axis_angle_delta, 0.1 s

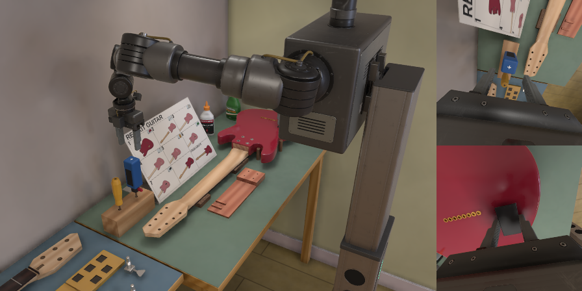R 391 -550 90, 0 0 -100, -100 1 0, 41. L 635 209 286, 0 0 -100, -100 2 0, 60. Base. Camera -228 1084 951, 45 -75 -49, -86 -51 -1

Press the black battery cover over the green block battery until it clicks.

right position: -0.1 0.0 -0.7; gripper: 3.1
left position: 0.0 0.0 0.0
base: 0.0 0.0 0.0
